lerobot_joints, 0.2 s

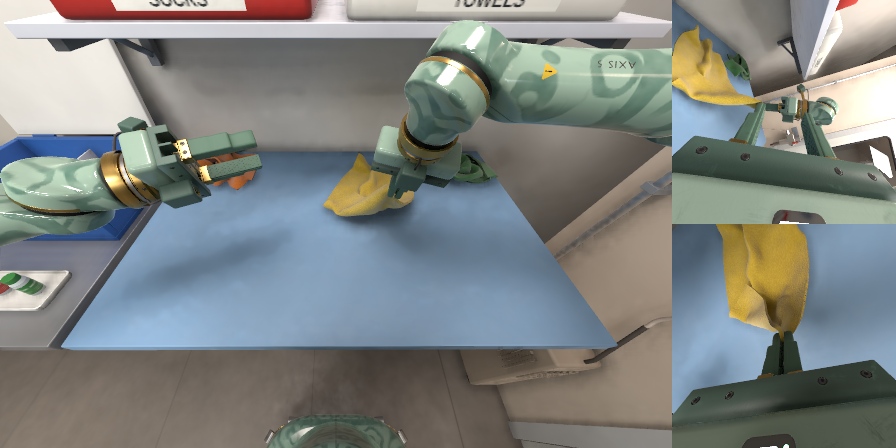R joints 119 35 -93 116 -128 104 -115, 517 -110 953, 33 2 -94, -25 -96 -11, 3. L joints 90 75 -79 133 -6 10 146, 483 120 1053, 41 -91 0, -46 -20 87, 51. Torso joints 201. Base. Head 0 50. Camera 206 0 1229, 64 0 -77, 0 -100 0
{"right_j1.pos": 119.1, "right_j2.pos": 34.6, "right_j3.pos": -92.5, "right_j4.pos": 116.1, "right_j5.pos": -128.2, "right_j6.pos": 103.6, "right_j7.pos": -115.0, "right_grip.pos": 2, "left_j1.pos": 89.6, "left_j2.pos": 75.2, "left_j3.pos": -78.7, "left_j4.pos": 132.7, "left_j5.pos": -6.3, "left_j6.pos": 10.2, "left_j7.pos": 146.0, "left_grip.pos": 46, "t1.pos": 201.0, "forward.pos": 0.0, "left.pos": 0.0, "turn_left.pos": 0.0, "pan.pos": 0.0, "tilt.pos": 50.0}

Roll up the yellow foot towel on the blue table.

{"right_j1.pos": 122.8, "right_j2.pos": 32.3, "right_j3.pos": -89.3, "right_j4.pos": 114.0, "right_j5.pos": -124.1, "right_j6.pos": 110.6, "right_j7.pos": -107.2, "right_grip.pos": 0, "left_j1.pos": 89.7, "left_j2.pos": 75.2, "left_j3.pos": -78.9, "left_j4.pos": 132.7, "left_j5.pos": -6.4, "left_j6.pos": 10.1, "left_j7.pos": 146.1, "left_grip.pos": 46, "t1.pos": 201.0, "forward.pos": 0.0, "left.pos": 0.0, "turn_left.pos": 0.0, "pan.pos": 0.0, "tilt.pos": 50.0}
